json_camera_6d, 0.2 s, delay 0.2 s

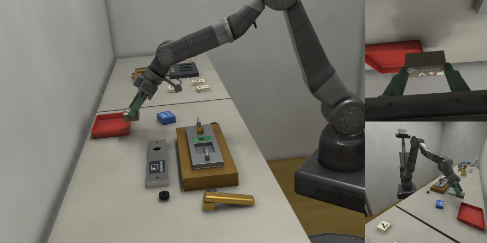R -165 -40 1289, -55 79 28, 7 38 -92, 63. Base. Camera 1394, -9 -92 -39
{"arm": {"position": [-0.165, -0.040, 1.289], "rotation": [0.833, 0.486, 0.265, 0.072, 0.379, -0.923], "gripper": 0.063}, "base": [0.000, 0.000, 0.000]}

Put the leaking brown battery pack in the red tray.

{"arm": {"position": [-0.227, -0.042, 1.363], "rotation": [0.830, 0.489, 0.266, 0.071, 0.381, -0.922], "gripper": 0.053}, "base": [0.000, 0.000, 0.000]}
